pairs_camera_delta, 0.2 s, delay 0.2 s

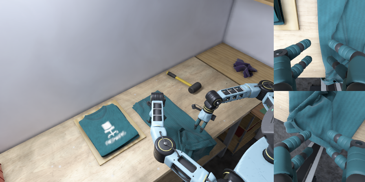R 372 215 1232, -17 79 59, 56 -41 72, 27, tips 19 -22 131, 19 22 131, -19 21 131, -19 -21 131. L 121 197 1281, 5 71 70, 83 -42 37, 30, tips 19 23 131, 19 -23 131, -19 -23 131, -19 23 131. Base. Camera 2049, -5 -71 -71

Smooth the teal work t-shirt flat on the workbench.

R: position x=-6 y=+9 z=-4 rotation rx=+1.1 ry=-3.5 rz=-3.7 grip=-1 thumb thumb_x=+0 thumb_y=+0 thumb_z=+0 index index_x=+0 index_y=+0 index_z=+0 middle middle_x=+0 middle_y=+0 middle_z=+0 ring ring_x=+0 ring_y=+0 ring_z=+0 | L: position x=+0 y=+6 z=-6 rotation rx=+0.0 ry=+0.8 rz=+0.8 thumb thumb_x=+0 thumb_y=+0 thumb_z=+0 index index_x=+0 index_y=+1 index_z=+0 middle middle_x=+0 middle_y=+0 middle_z=+0 ring ring_x=+0 ring_y=+0 ring_z=+0 | base forward=+0 left=+0 turn_left=+0.0
